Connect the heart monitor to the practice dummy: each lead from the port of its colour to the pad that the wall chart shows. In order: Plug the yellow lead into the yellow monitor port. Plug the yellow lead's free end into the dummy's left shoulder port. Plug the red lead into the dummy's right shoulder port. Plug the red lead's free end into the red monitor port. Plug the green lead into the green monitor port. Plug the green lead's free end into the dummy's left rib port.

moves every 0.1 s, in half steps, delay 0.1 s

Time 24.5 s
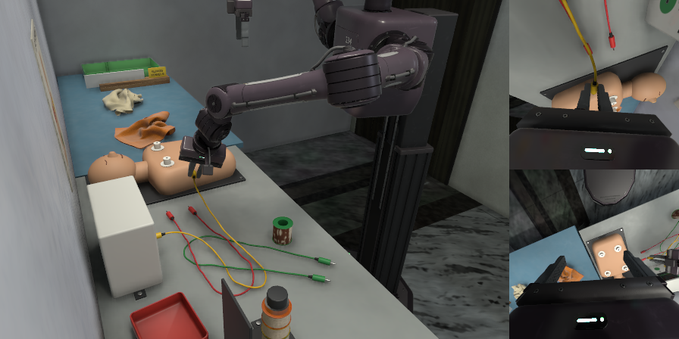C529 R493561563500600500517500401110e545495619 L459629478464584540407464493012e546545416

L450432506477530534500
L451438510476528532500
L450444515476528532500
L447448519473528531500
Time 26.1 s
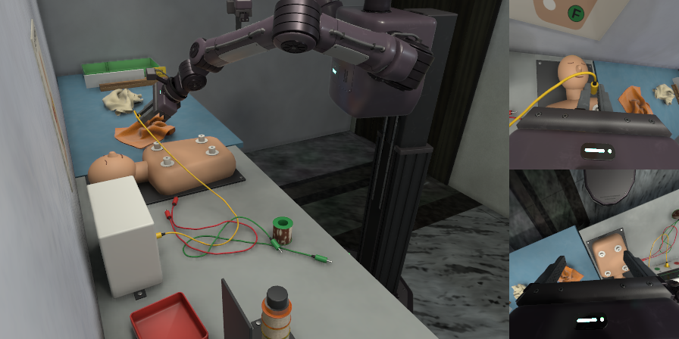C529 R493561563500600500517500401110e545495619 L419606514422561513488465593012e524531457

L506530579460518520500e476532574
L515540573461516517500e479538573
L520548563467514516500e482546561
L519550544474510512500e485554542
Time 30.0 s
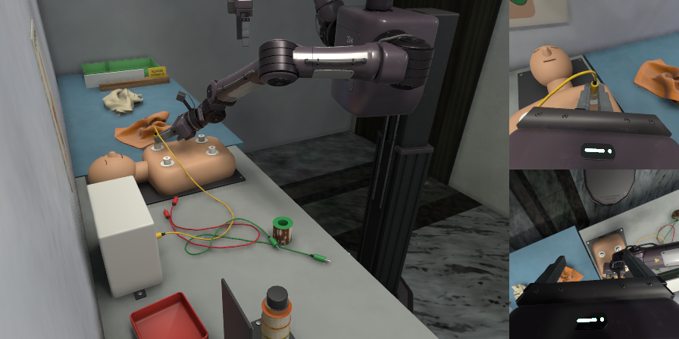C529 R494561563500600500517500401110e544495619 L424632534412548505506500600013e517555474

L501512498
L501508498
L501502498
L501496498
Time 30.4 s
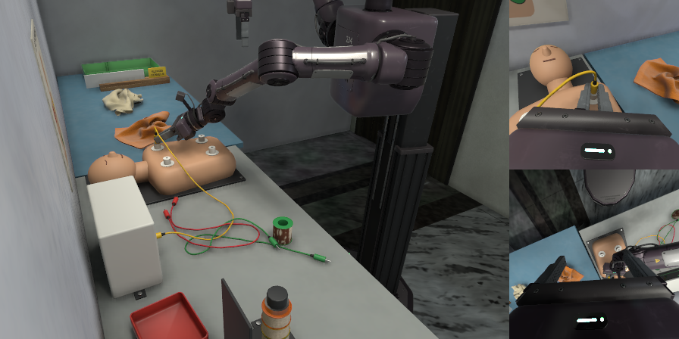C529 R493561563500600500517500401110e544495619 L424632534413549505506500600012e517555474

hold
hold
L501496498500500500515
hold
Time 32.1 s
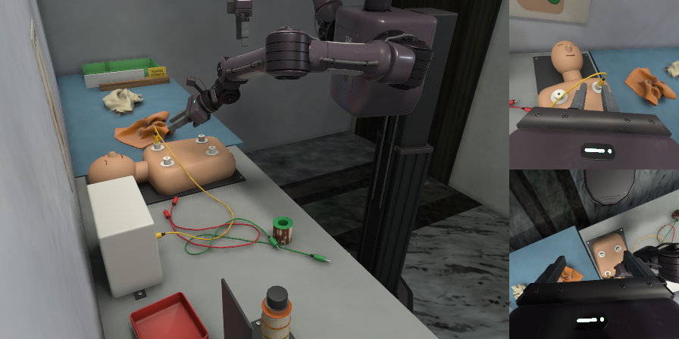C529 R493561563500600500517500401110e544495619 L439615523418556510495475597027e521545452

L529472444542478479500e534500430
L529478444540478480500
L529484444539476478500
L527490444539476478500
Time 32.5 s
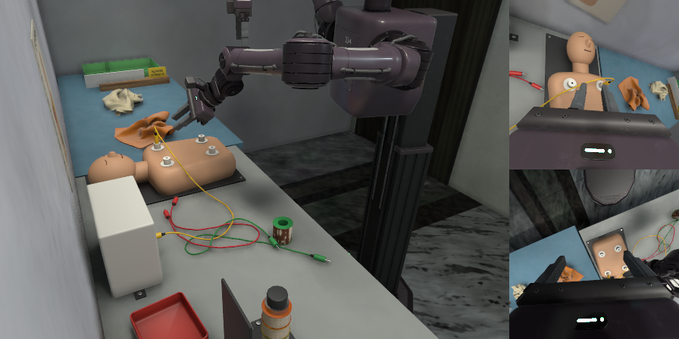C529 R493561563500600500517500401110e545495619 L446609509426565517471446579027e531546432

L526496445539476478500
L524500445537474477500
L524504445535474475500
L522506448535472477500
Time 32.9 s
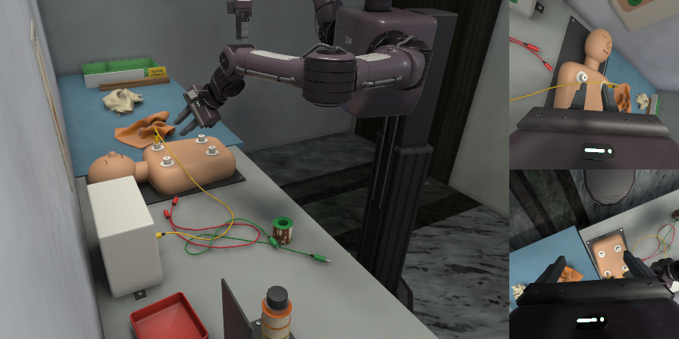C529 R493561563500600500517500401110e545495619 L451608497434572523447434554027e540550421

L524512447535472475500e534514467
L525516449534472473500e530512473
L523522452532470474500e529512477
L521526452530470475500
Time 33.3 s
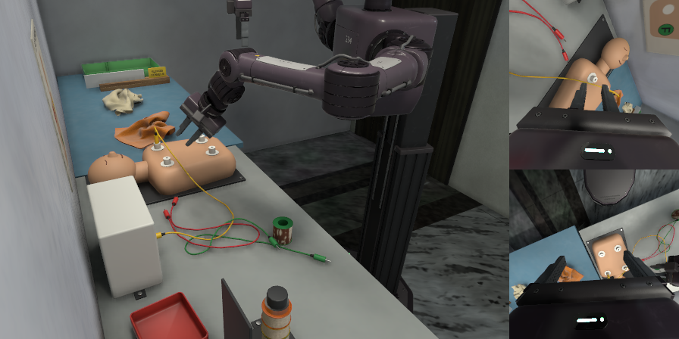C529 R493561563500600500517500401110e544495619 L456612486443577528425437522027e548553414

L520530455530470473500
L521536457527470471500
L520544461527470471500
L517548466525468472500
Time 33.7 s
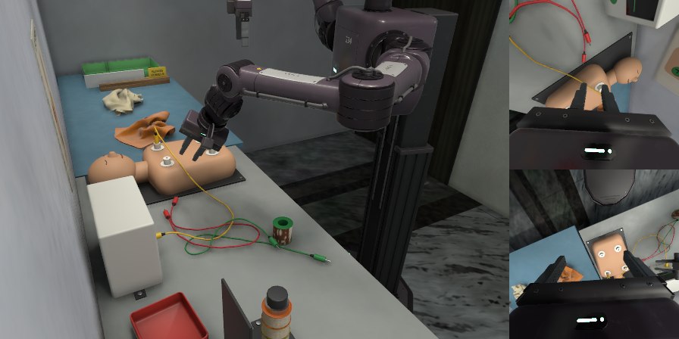C529 R493561563500600500517500401110e544495619 L459619477452581533413451494027e552556411

L512536478517478480500
L506514492506492492500
hold
L502498501500500500500
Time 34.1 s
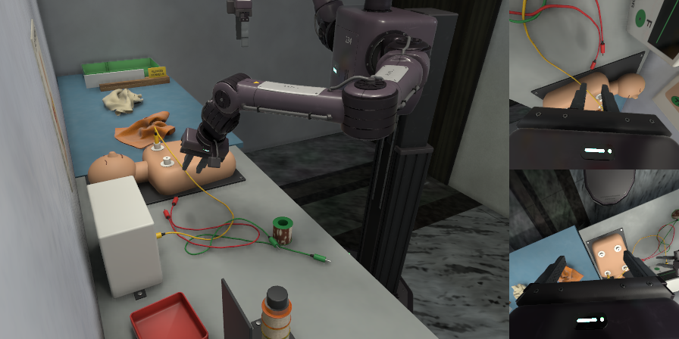C529 R493561563500600500517500401110e544495619 L461625473457583536410463478027e554559410

hold
hold
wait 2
L501498504
hold
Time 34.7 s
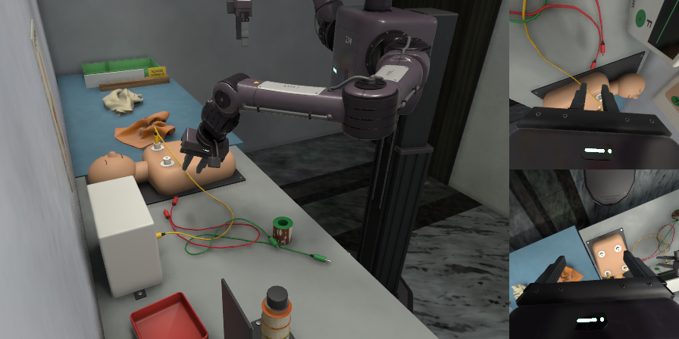C529 R493561563500600500517500401110e544495619 L461626473457583536410463478027e554559410

hold
L488514503503500495500
L473530506505500488500
L459548508509500481500
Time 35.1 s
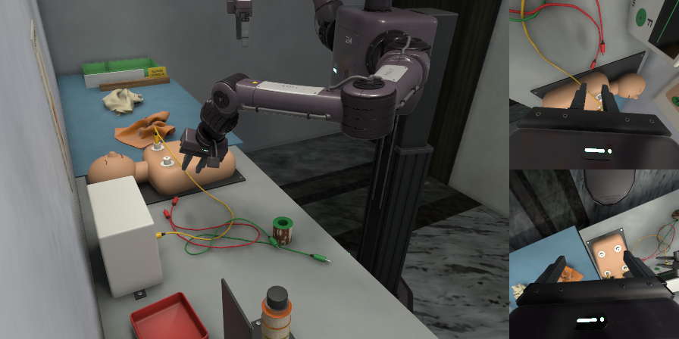C529 R494561563500600500517500401110e544495619 L459628473460584537409466477027e550560413

L451558510513500473500
L454562515514498469500
L465562523512498469500
L480556525508498477500
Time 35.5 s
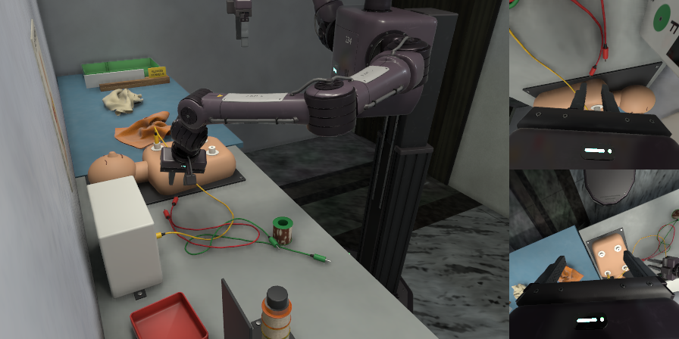C529 R493561563500600500517500401110e544495619 L449641476478587545404489475027e533565429

L493546525506498484500
L498538521
L500528515501500498500
L502514506
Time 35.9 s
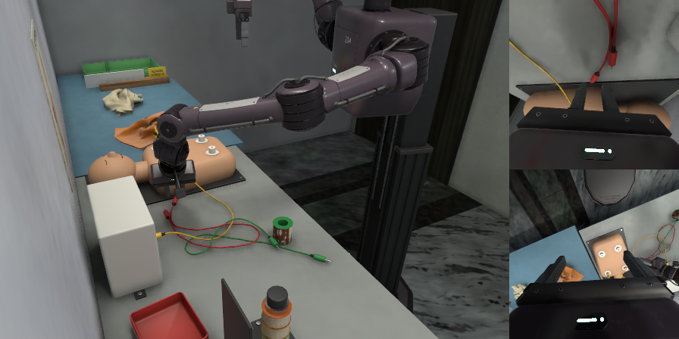C529 R493561563500600500517500401110e545495619 L446651482487587548403500474027e527568439

L501504502
hold
hold
hold
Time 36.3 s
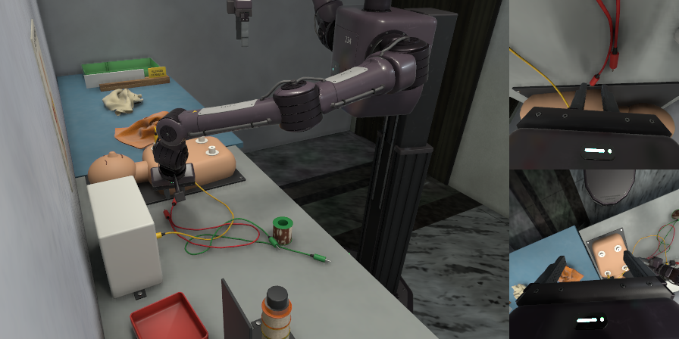C529 R493561563500600500517500401110e545495619 L446653482487587548403500474027e527569440

hold
L506498500
hold
L504498499
hold
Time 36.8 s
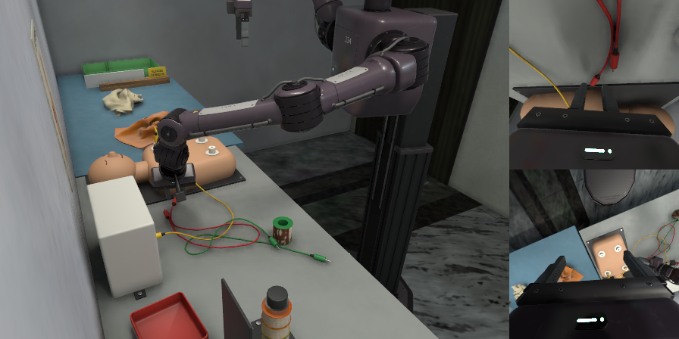C529 R493561563500600500517500401110e545495619 L446653482487587548403500474027e527569440

hold
hold
L502508508
L501518512
L500524515
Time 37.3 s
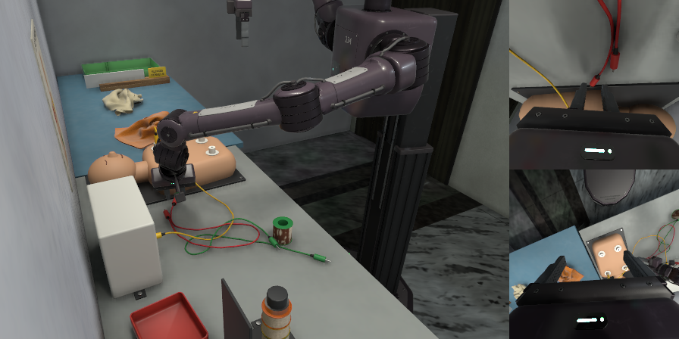C529 R493561563500600500517500401110e545495619 L446654483487587548403500474027e527569440

L500522515
L501520512
L501518510
hold
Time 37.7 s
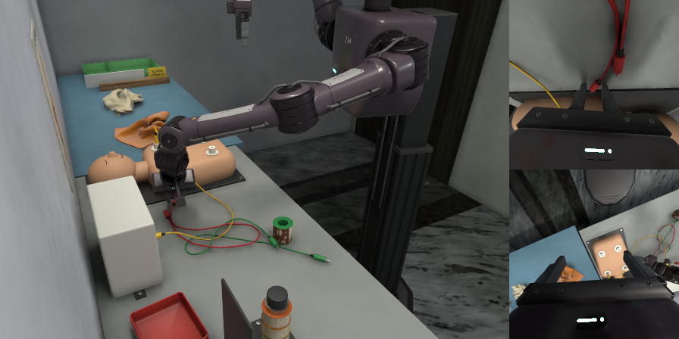C529 R493561563500600500517500401110e545495619 L445660486487586549403500474027e525573445

hold
L504498499
L504498499498500501473
hold
hold
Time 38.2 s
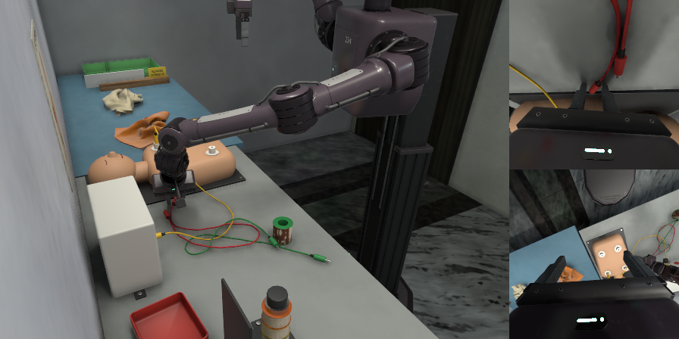C529 R493561563500600500517500401110e545495619 L445660486487587548403500474027e525573446

L504498501
hold
hold
hold
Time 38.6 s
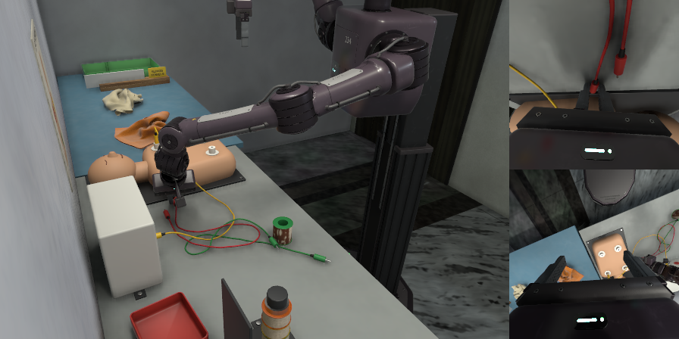C529 R493561563500600500517500401110e545495619 L445660486487587548403500474013e525573446

hold
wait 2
L508480498
L508460493499502502500
L509446489496512514500e516468456
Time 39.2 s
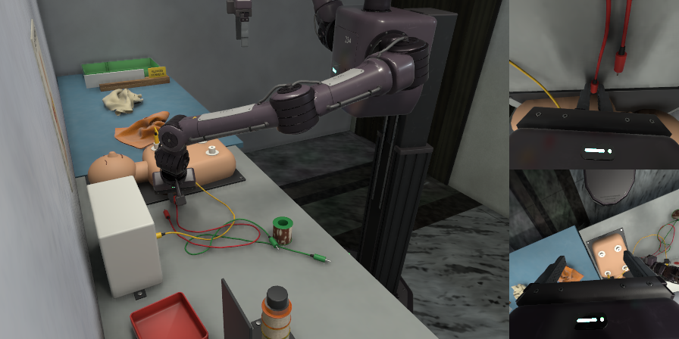C529 R493561563500600500517500401110e545495619 L445656485487587547403499475013e526571442

L510440493491522528500
L511440495487526535500
L508444498486528537500
L507450502483530536500
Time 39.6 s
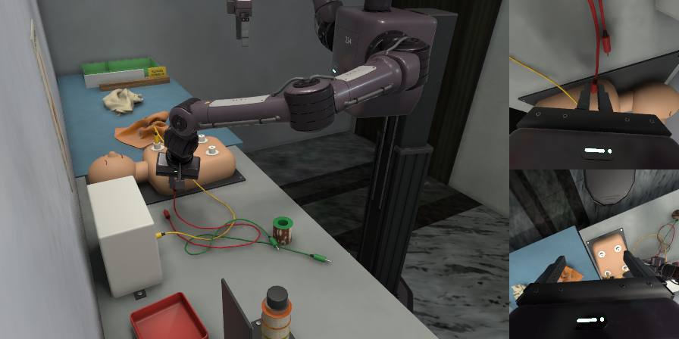C529 R494561563500600500517500401110e545495619 L447644484474586543404474494013e534564428

L506454505481530535500
L504456505481530535500
L504458507479528535500
L505458509477528534500
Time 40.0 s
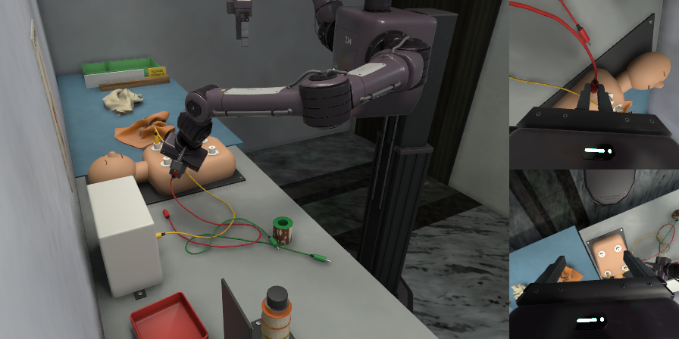C529 R493561563500600500517500401110e545495619 L447634485460584538416450521013e539559422

L503460510475528534500
L501462510474528533500
L500462515473526531500
L499462517472526531500e497472503
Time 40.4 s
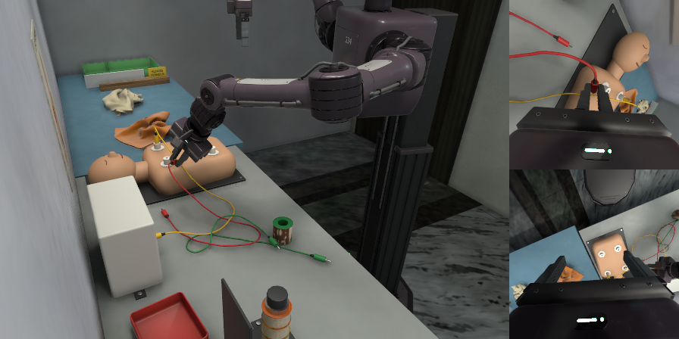C529 R493561563500600500517500401110e545495619 L447626488447579531437439548013e541554419

L497464520469524530500e495476506
L496466522467524530500e487480512
L493470525465524529500
L489474528464522527500
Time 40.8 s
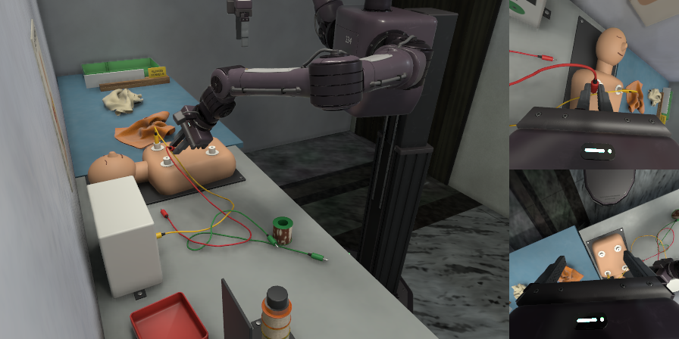C529 R493561563500600500517500401110e545495619 L446619492435572524463443573013e540549421

L486474531464522527500
L484478532464522527500
L483482534462520526500
L480486537459518524500
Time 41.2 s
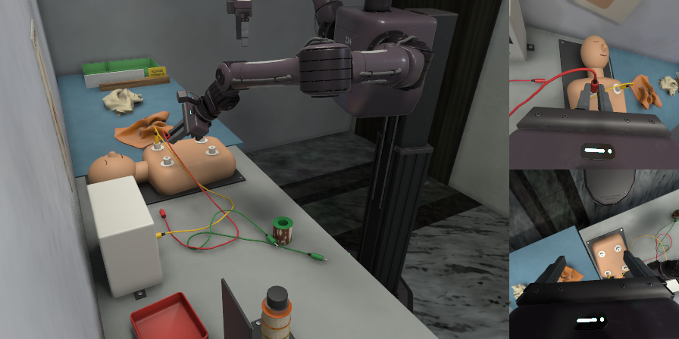C529 R493561563500600500517500401110e545495619 L442614499424563516486461591013e535545427

L478490538461516522500
L480506531462516521500
L486526523464514519500e469498551
L493538512469510515500e474504545
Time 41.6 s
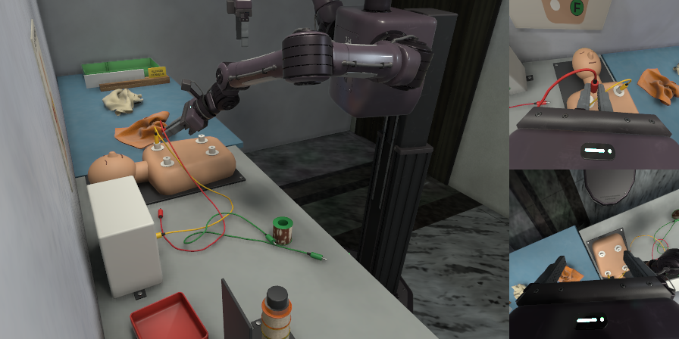C529 R493561563500600500517500401110e545495619 L437616506416554508502489599013e528543438

L498540507478508511500e479510535
L500540500489504505500
L502532499
L504516499
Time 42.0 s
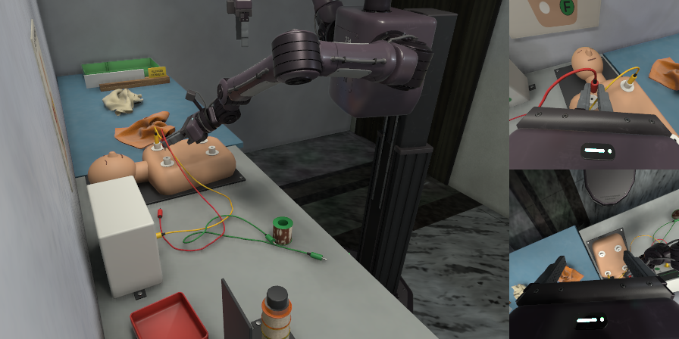C529 R493561563500600500517500401110e545495619 L437625507414551505506500600013e525546443

L504504499
L504498499500500500500
hold
L502498499
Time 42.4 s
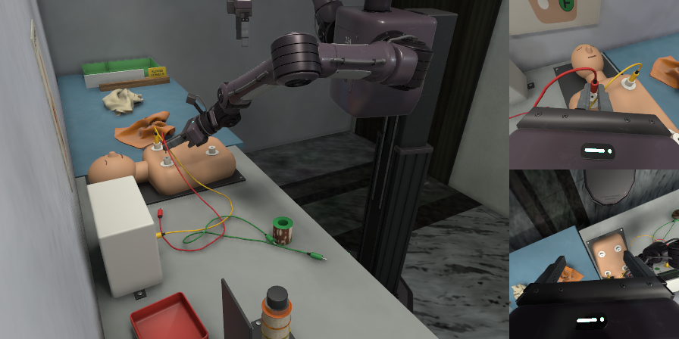C529 R493561563500600500517500401110e545495619 L437625507414551505506500600013e525546443

L501500496
L498500492
L498500492
L498504494
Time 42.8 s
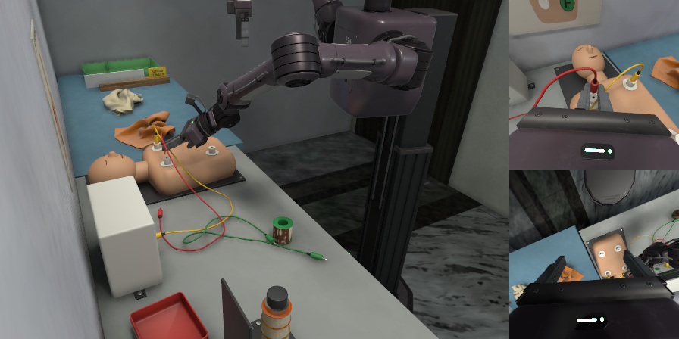C529 R493561563500600500517500401110e545495619 L436626506414551505506500600013e525546443

L501508496
L504508501
L507506504
L508504506
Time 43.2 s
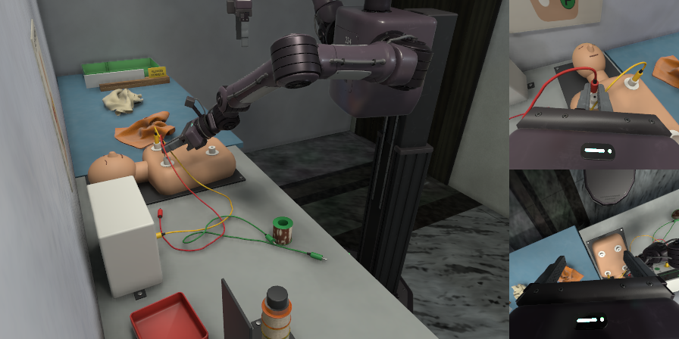C529 R493561563500600500517500401110e545495619 L436627506414551505506500600013e524547444

L507502504
L504500501
L502502499
L502506499
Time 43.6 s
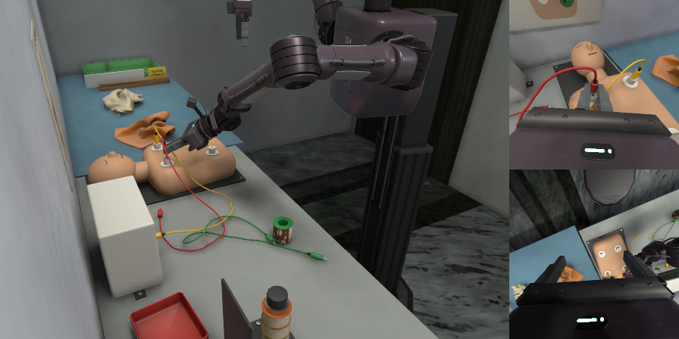C529 R493561563500600500517500401110e545495619 L437628507414551505506500600013e524547444

L502508499
L502508499
L502510499
L501514498
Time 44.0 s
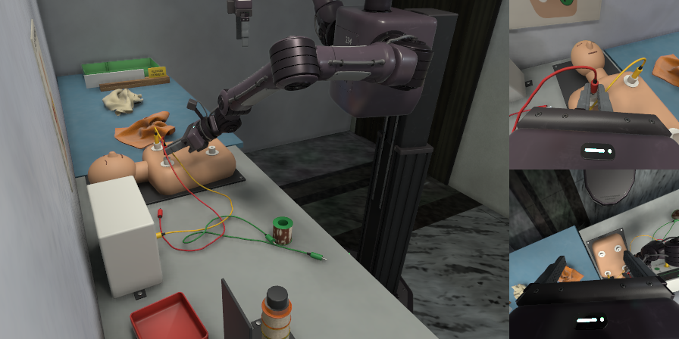C529 R494561563500600500517500401110e545495619 L437630507414550505506500600013e524548444

L502512499
L502512499
L502514499
L502518499
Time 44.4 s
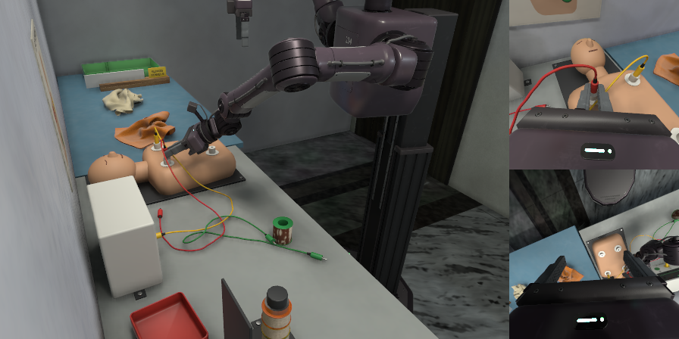C529 R494561563500600500517500401110e545495619 L437631507413550505506499600013e524549445

L504520499
L504524499
L504524499
hold
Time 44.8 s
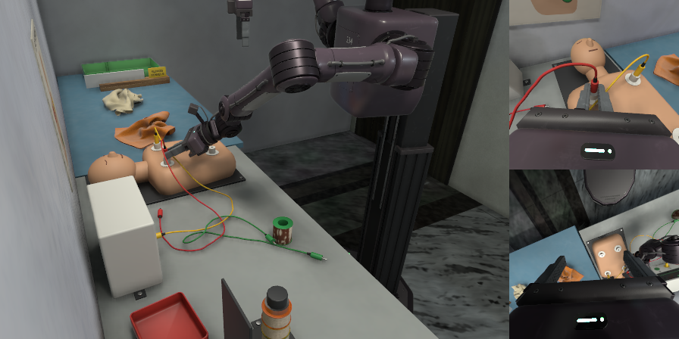C529 R494561563500600500517500401110e544495619 L437633507413549505506499600014e523550445

hold
L502514499
hold
L502510499
L502502499
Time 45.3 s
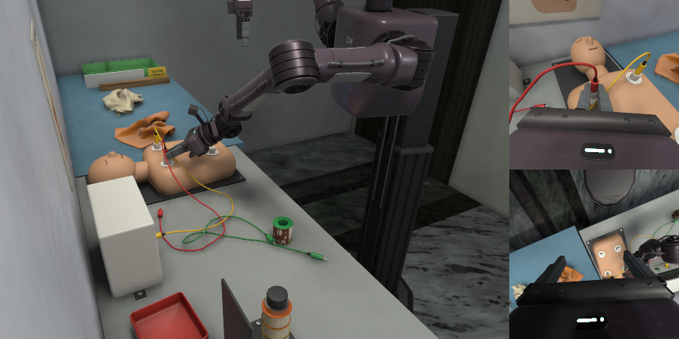C529 R494561563500600500517500401110e544495619 L437633507413549505506500600013e523550446

L502498499499500496510
L502498499499500498508
hold
hold
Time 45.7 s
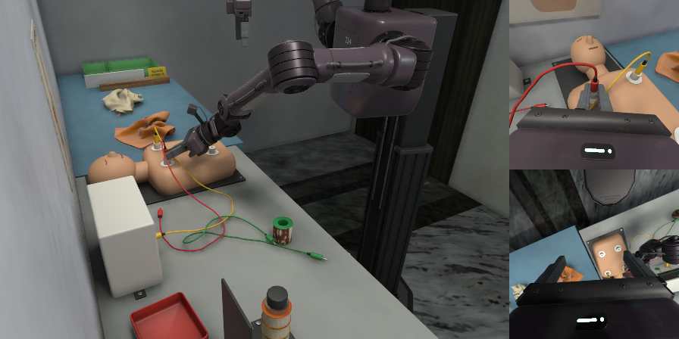C529 R493561563500600500517500401110e545495619 L437633507414550505506500600013e523550445

hold
hold
L502492499
L502480499
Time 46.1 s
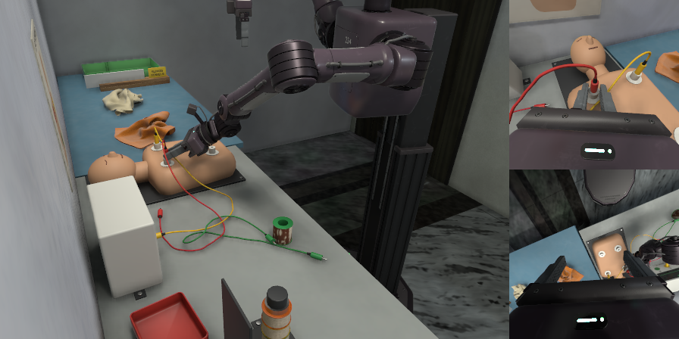C529 R493561563500600500517500401110e545495619 L437633507414551505506500600021e523550445

L499470498
L498468501
L498470499
L498472499
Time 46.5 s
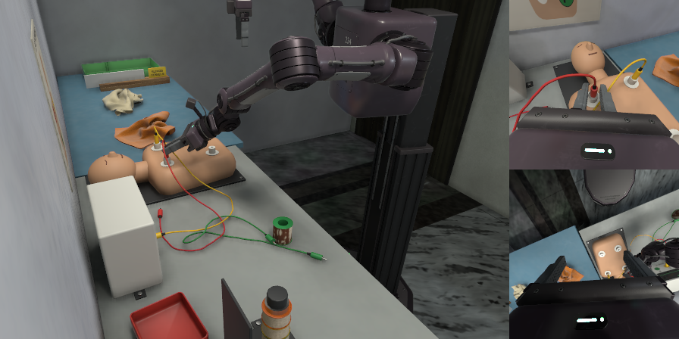C529 R493561563500600500517500401110e545495619 L436627507414551505506500600021e524547444

L499480498
L502492499
hold
L502498501500500500488
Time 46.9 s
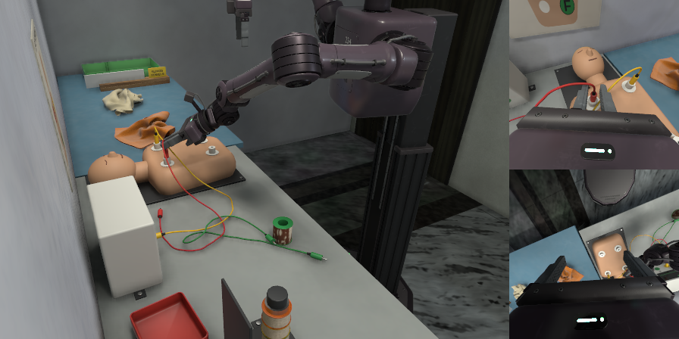C529 R493561563500600500517500401110e545495619 L436624507414551505506500600021e525546443

hold
hold
hold
hold
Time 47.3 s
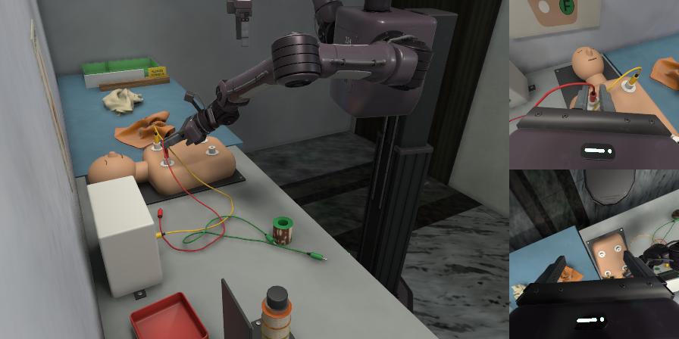C529 R493561563500600500517500401110e545495619 L436624507414551505506500600007e525546443

hold
hold
hold
L502500499
L502504499
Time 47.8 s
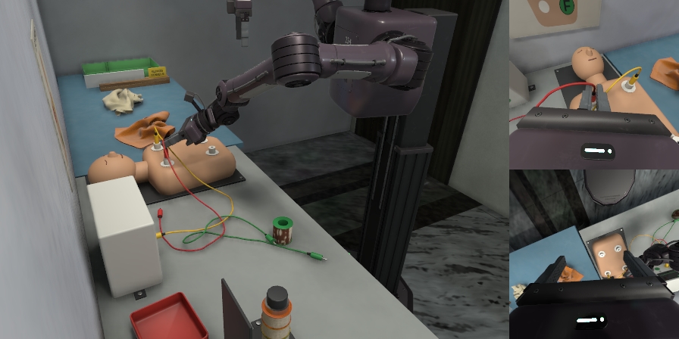C529 R493561563500600500517500401110e545495619 L436624507414551505506500600008e525546443

L502508499e496498509
L503510497e496502507
L501510498
L504512499
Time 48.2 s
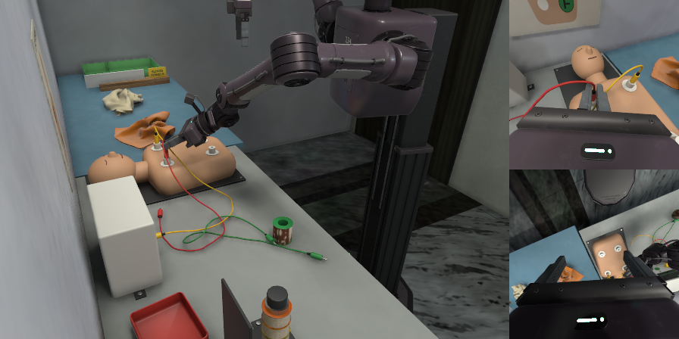C529 R493561563500600500517500401110e545495619 L435625507414550505506500600008e524546444

L504514499
L501516498
L501520498
L503524497
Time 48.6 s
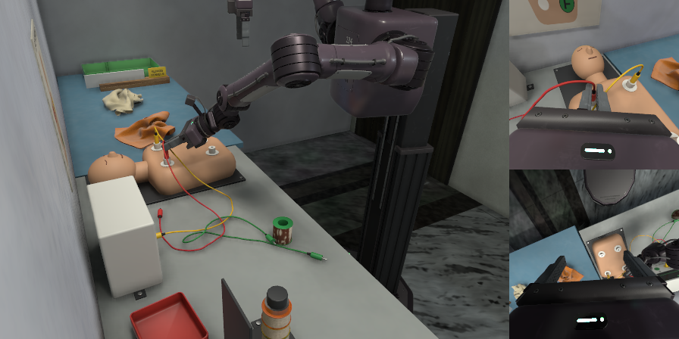C529 R494561563500600500517500401110e544495619 L436626507413549505506500600008e524547444

L502530499
L502534499
L501538498
L501544498
